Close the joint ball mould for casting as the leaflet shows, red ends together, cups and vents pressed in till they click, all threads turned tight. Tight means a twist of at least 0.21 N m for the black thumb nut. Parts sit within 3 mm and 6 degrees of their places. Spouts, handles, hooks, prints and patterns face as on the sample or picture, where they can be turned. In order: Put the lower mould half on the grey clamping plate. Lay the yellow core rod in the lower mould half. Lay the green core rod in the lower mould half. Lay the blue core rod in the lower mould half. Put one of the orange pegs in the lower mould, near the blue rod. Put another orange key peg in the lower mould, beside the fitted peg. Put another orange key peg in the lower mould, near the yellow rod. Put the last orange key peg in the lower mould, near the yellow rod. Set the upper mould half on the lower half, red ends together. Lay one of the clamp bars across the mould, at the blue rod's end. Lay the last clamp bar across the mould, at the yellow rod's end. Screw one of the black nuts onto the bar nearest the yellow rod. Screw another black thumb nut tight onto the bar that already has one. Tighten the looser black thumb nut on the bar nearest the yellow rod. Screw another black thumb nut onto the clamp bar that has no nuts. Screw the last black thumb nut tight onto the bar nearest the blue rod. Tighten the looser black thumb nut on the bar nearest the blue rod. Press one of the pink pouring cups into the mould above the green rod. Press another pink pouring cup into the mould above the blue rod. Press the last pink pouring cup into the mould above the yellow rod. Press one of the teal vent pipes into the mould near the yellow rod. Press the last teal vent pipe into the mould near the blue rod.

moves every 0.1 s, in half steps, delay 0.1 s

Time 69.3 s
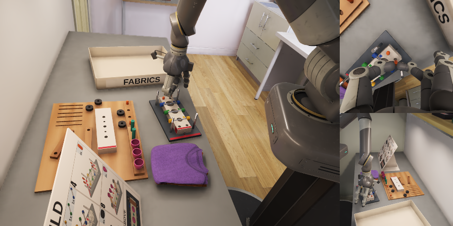C538 R519631447500600500541500591002t500485659i530603673m500511661r470597676e533489382

hold
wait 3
R500506500
R497514499
R497520499
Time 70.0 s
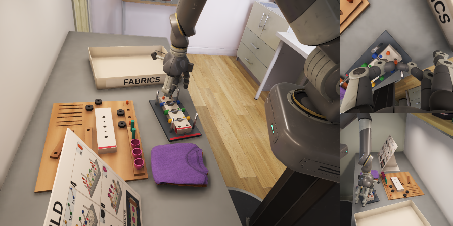C538 R518632446500600500541500591002t500485659i530602674m500511661r470594677e533489382

R500520500
R501516502501500502500
R500512500
hold
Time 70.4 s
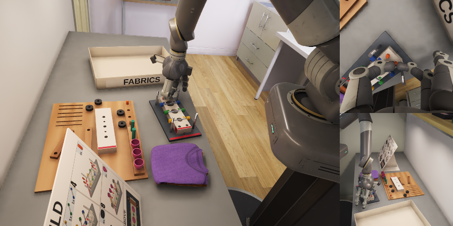C538 R518636446499600500541500591002t500485659i530602674m500511661r470594677e532491383

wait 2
Rt500503499m500496498
Rt500501500m500499500
Rt500498500m500502500
R500500500t500497500m500503500
Rt500495500m500505500
Rt500495500i500506496m500506500r500509496
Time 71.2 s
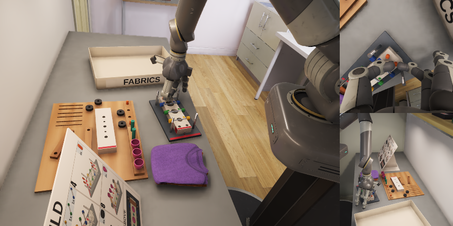C538 R518636446499600500541500591006t500484659i530602674m500512661r470594677e532492384

Rt500497500i500513491m500504500r500519490
Ri500514491r500523486
Rt500500499i500515489r500519487
Ri500511491r500512490
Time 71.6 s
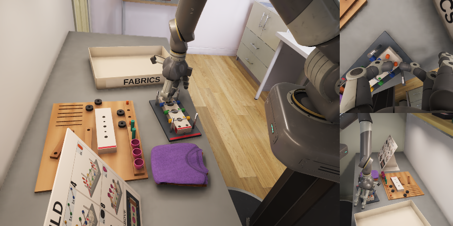C538 R518636446499600500541500591014t500480658i530614665m500517661r470613666e532492384

Rr500508493
R500498500r500505496
R500492500i500509492r500504497
R500480500
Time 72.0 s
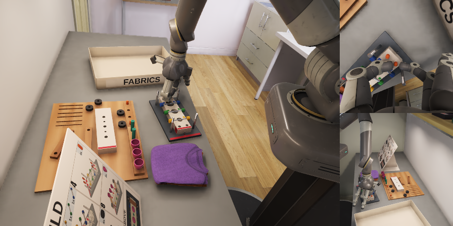C538 R518636446499600500541500591013t500480658i530618663m500517661r470624658e532492384

R492462497500502500500i500508493
R478442493500504500500i500503497
R455438487499508498500
R432448483499512498500
